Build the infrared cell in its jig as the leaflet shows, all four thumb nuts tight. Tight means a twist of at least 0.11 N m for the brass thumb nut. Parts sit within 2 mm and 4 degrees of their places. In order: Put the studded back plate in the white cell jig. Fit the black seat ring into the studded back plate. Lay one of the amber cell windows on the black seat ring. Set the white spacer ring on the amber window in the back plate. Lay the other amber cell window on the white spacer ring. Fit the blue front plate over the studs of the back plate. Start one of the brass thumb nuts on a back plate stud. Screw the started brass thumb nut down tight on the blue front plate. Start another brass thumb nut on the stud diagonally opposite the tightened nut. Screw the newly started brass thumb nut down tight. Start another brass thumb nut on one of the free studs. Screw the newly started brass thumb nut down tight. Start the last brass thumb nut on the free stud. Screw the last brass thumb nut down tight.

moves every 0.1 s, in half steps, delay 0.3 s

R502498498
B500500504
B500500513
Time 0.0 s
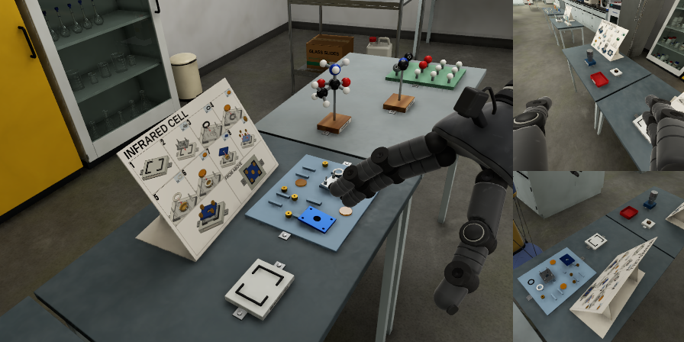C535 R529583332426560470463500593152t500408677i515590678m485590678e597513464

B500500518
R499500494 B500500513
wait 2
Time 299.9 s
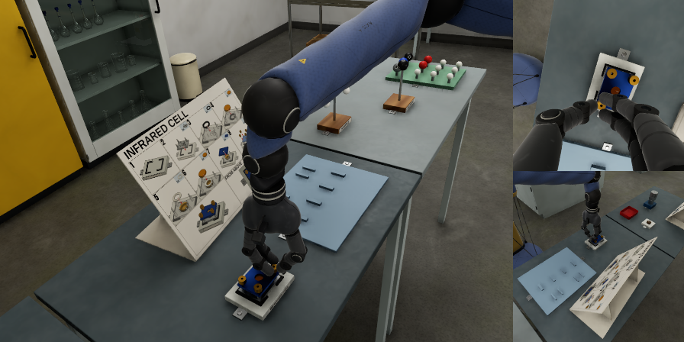C535 R493657392500600500404500529003t500486676i515512677m485512678e579547455

R500494500500396500500i500501500
R498496502500398500500
R498498502500400500500e502466479
R498498500500398502500
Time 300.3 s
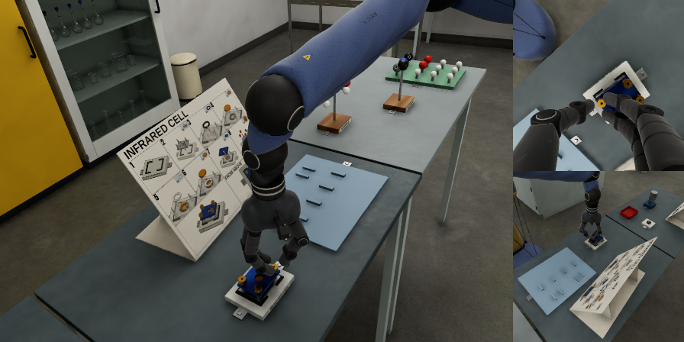C535 R493656393500600500409500459012t500482677i515517678m485517678e580539453

R498496498500396502500
R498496498502394500500e499464465
R498498498502394500500
R495496497500394500500e502460463
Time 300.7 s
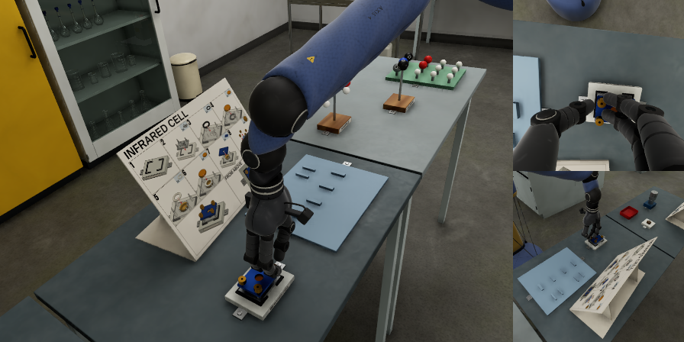C535 R493656394500600500454500411012t500482676i515517678m485517678e580533450

R497498496500392500500
R497496496500390502500
R499498494500390502500e503464456
R499498496500390500500
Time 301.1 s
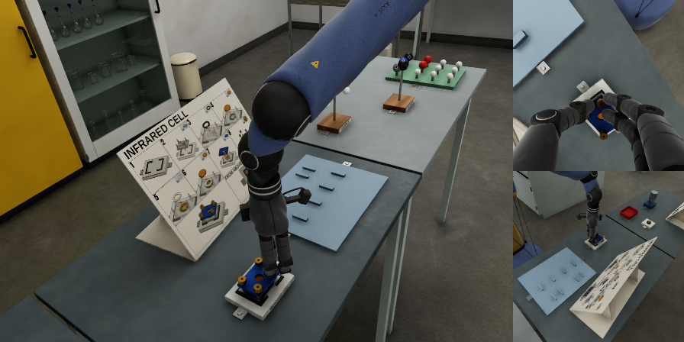C535 R492656394500600500542500409012t500482676i515517678m485516678e581521441

R499498494500388500500
R499496494500386502500e503468448
R501496494500384502500
R503496493500382500500
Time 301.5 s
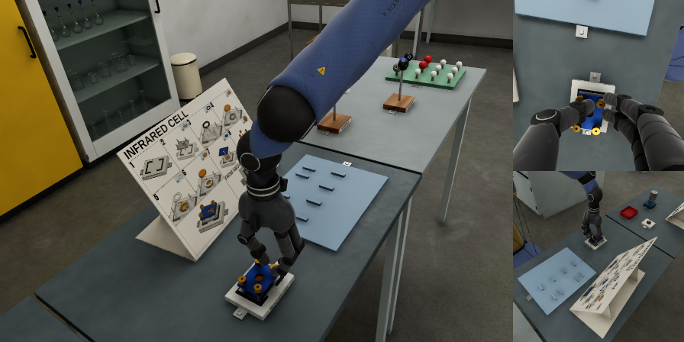C535 R491656393500600500592500460012t500482676i515517678m485516678e582515434

R505498493500388500500
R503498495500396500500
R504498497500402500500e501492473
R505496497500402502500e499500494
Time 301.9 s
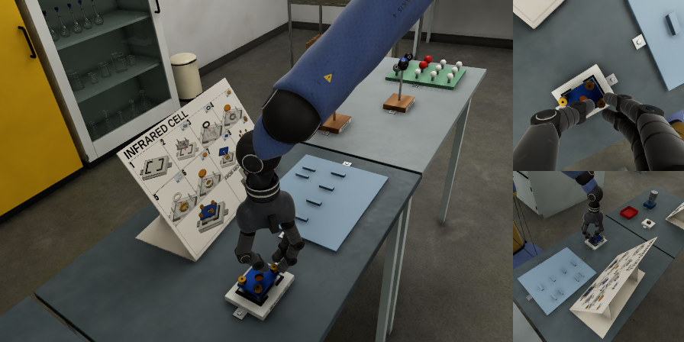C535 R491656392500600500590500544012t500482676i515517678m485516678e584507422

R506498499500402502500e499504504
R506500499500404500500e496508503
R506500499500404500500e495508503
R506502499500406500500e494510509
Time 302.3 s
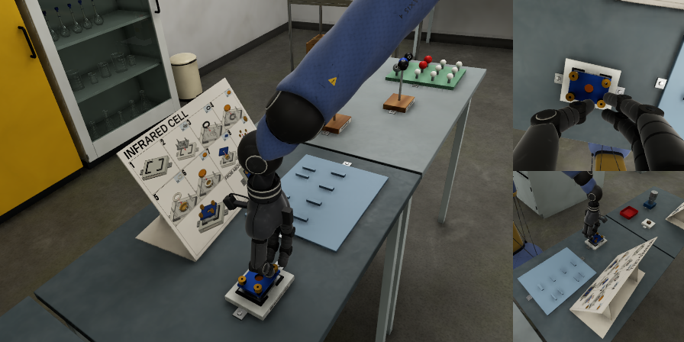C535 R492656391500600501535500594012t500482676i515517678m485516678e585503416

R506504499500412500500e492518522
R504506501500426500500e490526531
R502504500500446500500e491524526
R502500500500466500500e493518516
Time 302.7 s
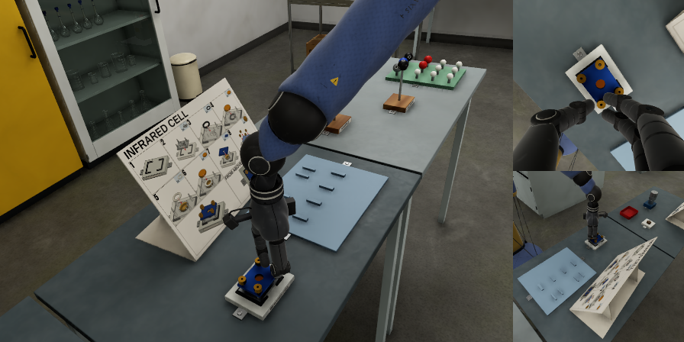C535 R493657391500600500459500591012t500482676i515517678m485516678e585504418

R504498497500484500500
hold
hold
hold
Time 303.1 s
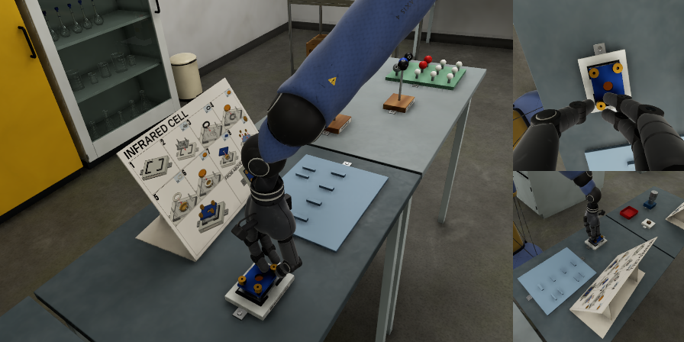C535 R493658391500600500435500576012t500482676i515517678m485516678e584506422

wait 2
R500498500t500502500i500497500m500498500e493514508
Rt500505500i500495500m500495500e493516514
R500498500500504500500i500495500
R502498498500512500500t500505500i500494500m500495500
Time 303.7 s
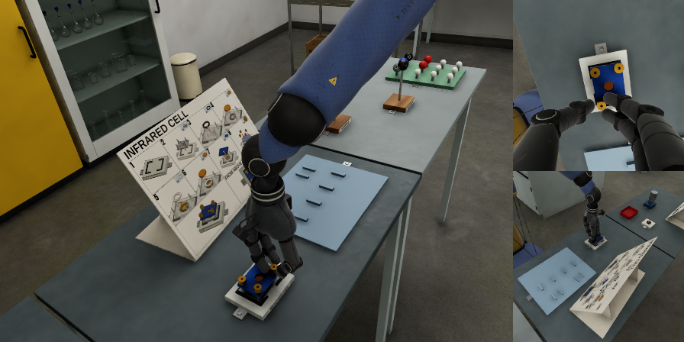C535 R493658391500600500435500576012t500482676i515517678m485516678e584506422

R502498498500532500500t500499500i500494500m500495500
R500498498500556500500t500499500i500494500m500495500
R498498498500582500500t500503499i500498499m500498499
R498498498500600500500t500507498i500497498m500497498
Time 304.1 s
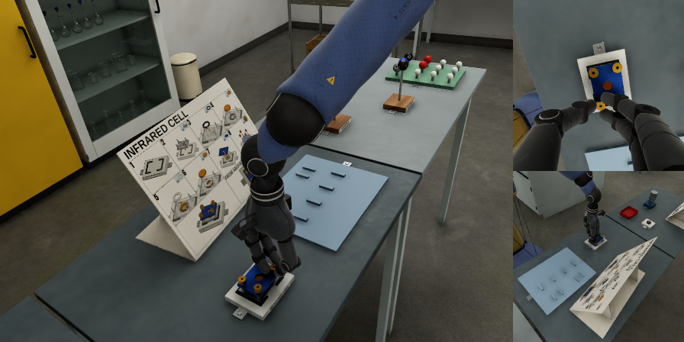C535 R493658392500600500438500578004t500486677i515512678m485513678e584507424

R498498498500608500500
R496498501500610500500t500507498m500495498
R498498500500608500500t500506498
R498496500500608500500
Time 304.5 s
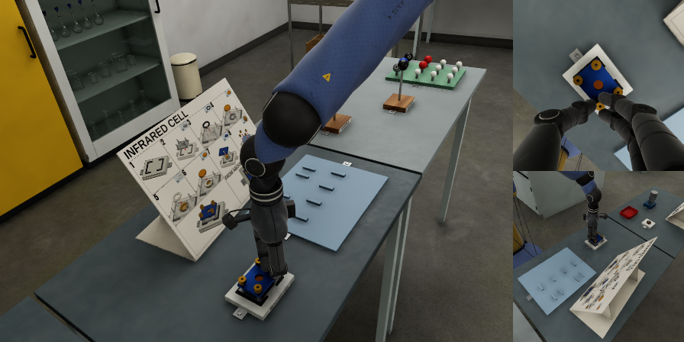C535 R492658391500600500490500599002t500486677i515509678m485511679e582513432

R498498502500610500500
R498498502500610498500
R498498502500608498500
R499498504502608500500
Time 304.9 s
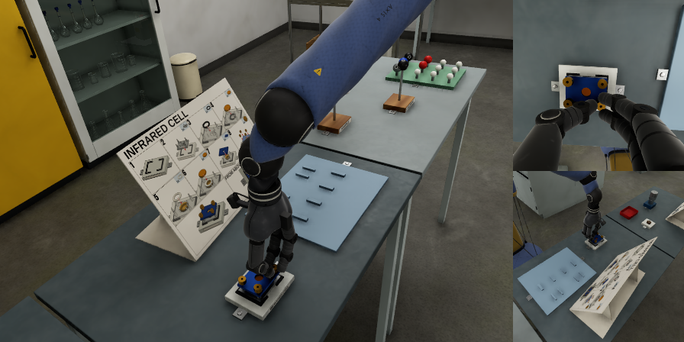C535 R491658392499600500573501568001t500487677i515509678m485511678e580525443

R501498504502606500500e493544516
R503498504500604500500
R503498504500604500500
R503498504500604500500
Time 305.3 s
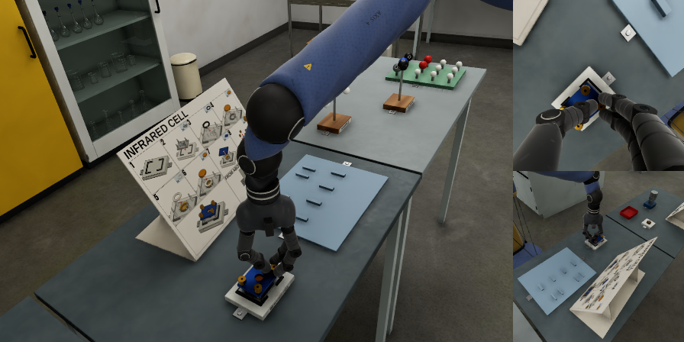C535 R491658393500600500600500493000t500488677i515509678m485512679e579535449

R505498503500602500500e494538509
R504498501500600500500
R504498501500600500500
R504498501500598500500
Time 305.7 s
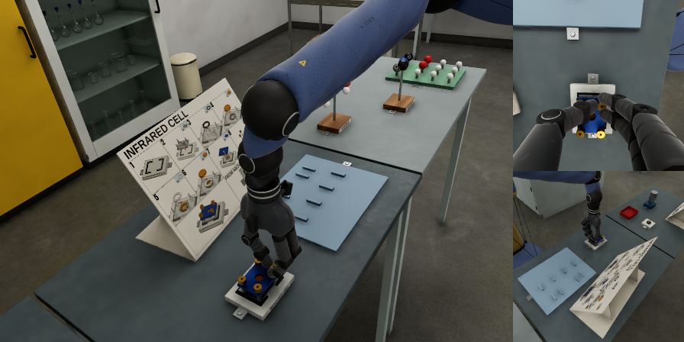C535 R491658393500600500566500425000t500488677i515509678m485512679e579544454

R504498499500598500500e494534501
R504498499500598500500
R504498497500598500500i500496499
R504498497500598500500
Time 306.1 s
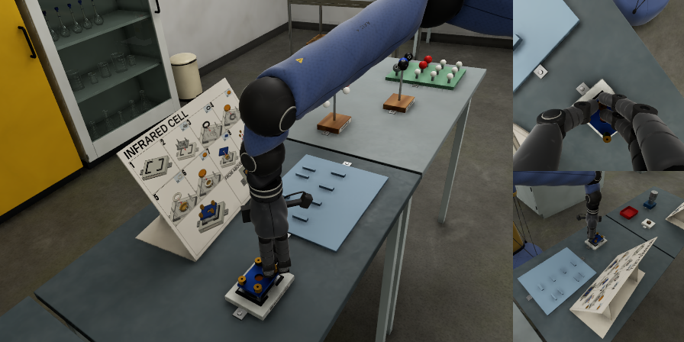C535 R492658394500600500507500400000t500489676i515509678m485513679e579550456

R504500497500596500500e495524497
R503500495500594500500e497512496
R501498496500594500500e496504493
R502498498500596500500e496502493
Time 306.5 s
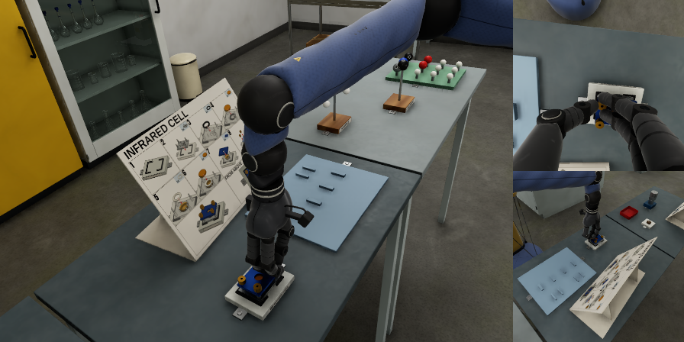C535 R493658393500600500438500421000t500489676i515509678m485513679e578556458

R502498498500596500500e497506495
R500498498500590500500e499492494
R500500498500580500500e500468490
R502498498500560500500e499460486
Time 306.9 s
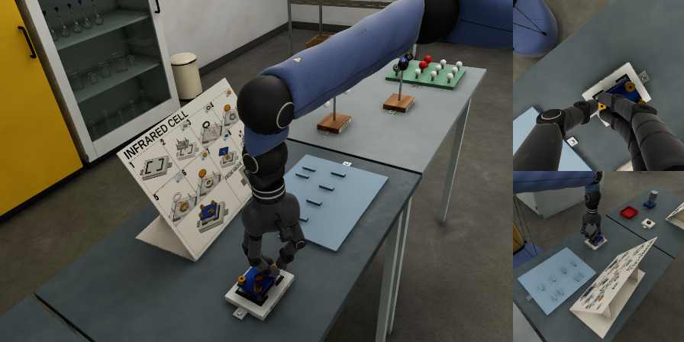C535 R493658392500600500402500481000t500488676i515508678m485512679e578557458

R502498500500530500500
R500498500
hold
hold
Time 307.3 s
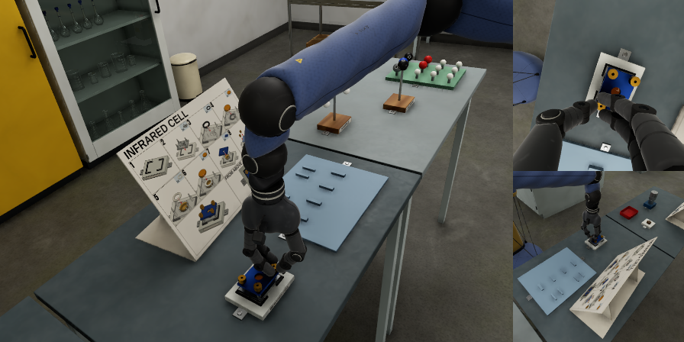C535 R493658392500600500407500538000t500488677i515507678m485511678e578552456

Ri500499499m500496498e498490492
R502498500502494502500t500502499m500498499
R502494500502480502500t500499500i500501500m500501500e501482494
R500490502500462500500t500498500i500502500m500502500
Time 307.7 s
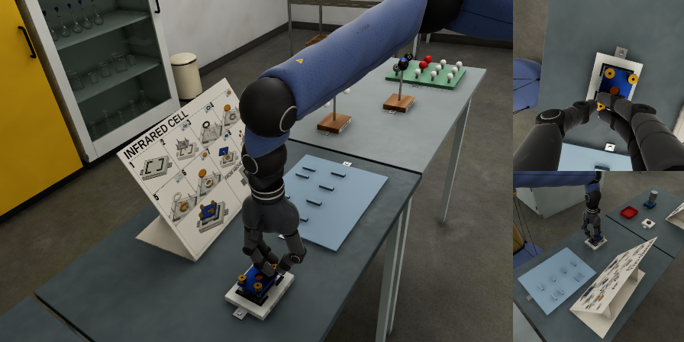C535 R493658392500600500409500542000t500487677i515507677m485511678e578552456

R500488502500434500500t500497500i500503500m500503500
R502490502500410500500t500496500i500504500m500504500e501466487
R502492502500398500500t500496500i500507500m500504500e503460485
R500494502500396500500t500498500i500507500e503462483
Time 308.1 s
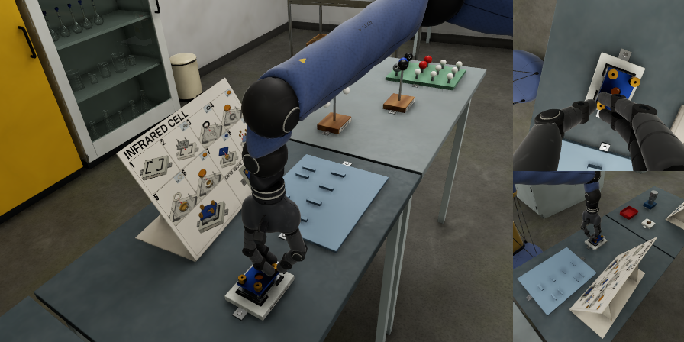C535 R493657392500600500404500529002t500485677i515508678m485512678e579548455

R500498500500398500500
R498496500502398502500i500502501
R498498500502398502500e501464475
R498496500500396500500i500499500
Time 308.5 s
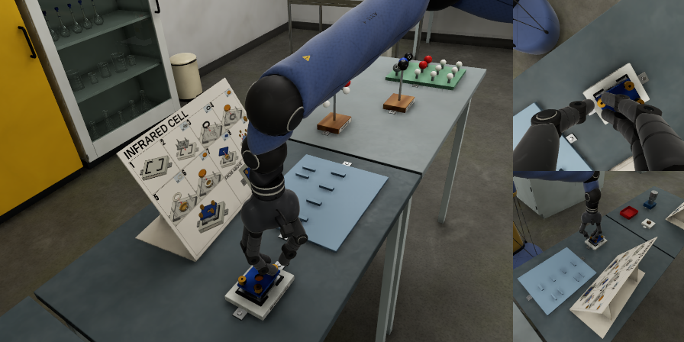C535 R493656393500600500413500450012t500481677i515516678m485516678e580537452

R498498498500394500500e502462469
R498498498500394500500
R495496497500394500500
R495496497500392500500e502464461
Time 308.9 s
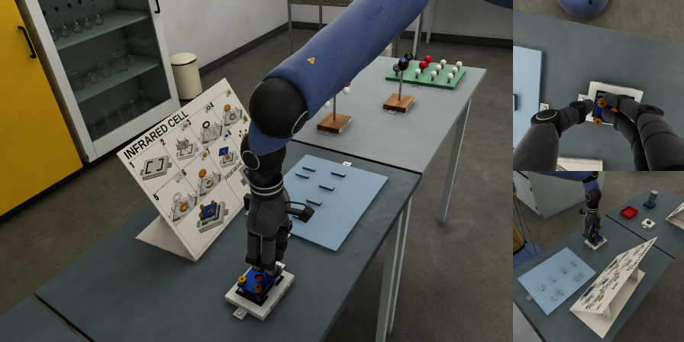C535 R492656394500600500473500404013t500481677i515517678m485517678e581528447

R497498496500390502500
R499496494500390502500
R499498496500390500500e502464451
R499498494500388500500
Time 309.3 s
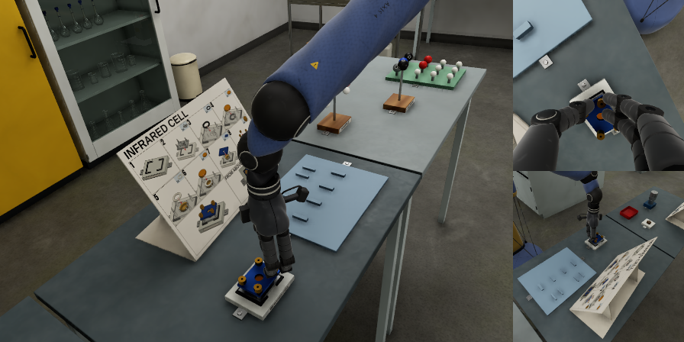C535 R491656394500600500541500409013t500481677i515516678m485517678e581522441

R500496492500384502500
R500498492500384502500
R503498495500384502500e504472442
R505498495500388500500
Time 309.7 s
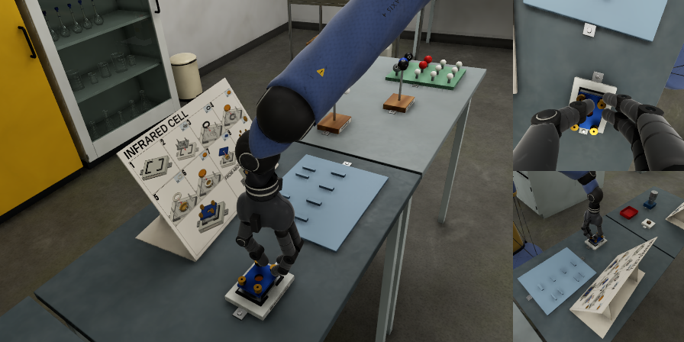C535 R491656393501600500595499470012t500482677i515516678m485517678e582513431

R505496495500396500500
R503496495500400500500e500496482
R504496497500402502500e498504500
R504498499500404500500e497506507
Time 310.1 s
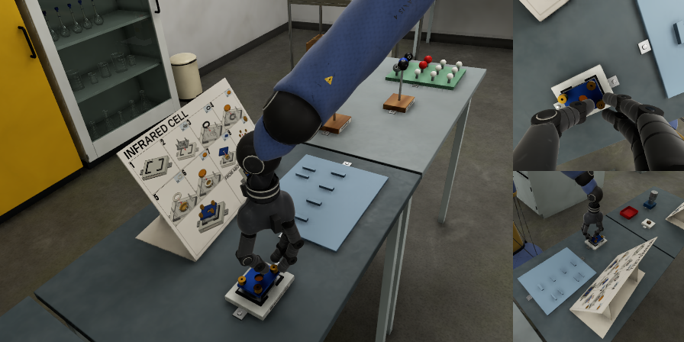C535 R491656392500600500579499561012t500482677i515516678m485517678e585504416

R506500499500404500500e496506503
R506500499500402500500e496506503
R506502499500406500500e496510509
R506504501500412500500e493520524
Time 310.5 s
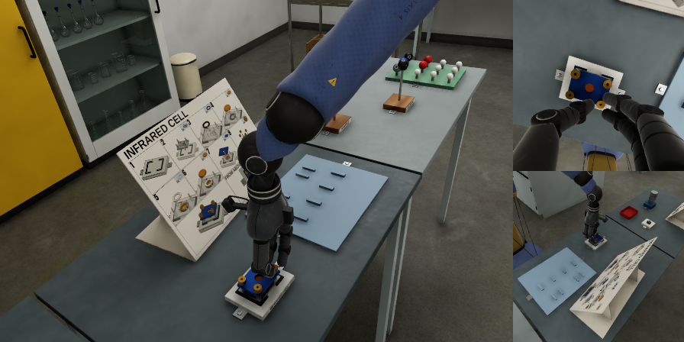C535 R492656391500600500527500596012t500482677i515516678m485517678e585503416

R504508501500426500500e491526533
R504504499500446500500e491524526
R502500500500466500500e493516516
hold
